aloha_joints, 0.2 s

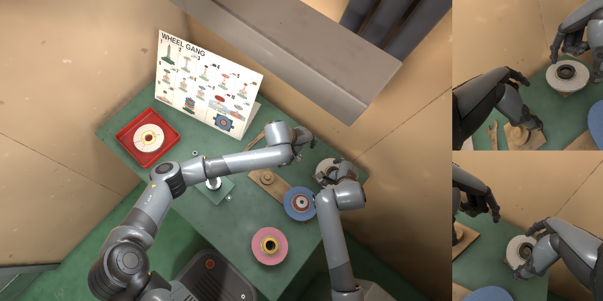R joints 47 23 -47 79 28 -63 58, 695 -17 113, -2 23 -97, 100 0 -2, 54, tips 17 -2 124, 28 94 125, 6 43 75, -13 40 67. L joints 43 34 -41 81 44 -58 35, 698 112 103, -7 -22 -97, -98 18 3, 56, tips 17 4 123, 28 -93 125, 6 -44 74, -13 -40 67. Torso joints 710. Base. Camera 270 70 1076, 24 24 -94, 67 -75 -2
[0.755, 0.585, -0.719, 1.407, 0.776, -1.016, 0.619, 0.59, 0.017, 0.004, 0.123, 0.028, -0.093, 0.125, 0.006, -0.044, 0.074, -0.013, -0.040, 0.067, 0.825, 0.401, -0.827, 1.370, 0.487, -1.103, 1.019, 0.56, 0.017, -0.002, 0.124, 0.028, 0.094, 0.125, 0.006, 0.043, 0.075, -0.013, 0.040, 0.067, 0.710, 0.000, 0.000, 0.000]

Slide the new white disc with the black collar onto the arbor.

[0.820, 0.472, -0.763, 1.253, 0.699, -0.970, 0.689, 0.53, 0.017, -0.001, 0.123, 0.028, -0.091, 0.125, 0.006, -0.044, 0.074, -0.013, -0.041, 0.067, 0.844, 0.463, -0.812, 1.280, 0.611, -0.992, 0.866, 0.53, 0.017, 0.000, 0.124, 0.028, 0.091, 0.125, 0.006, 0.043, 0.075, -0.013, 0.040, 0.067, 0.711, 0.000, 0.000, 0.000]
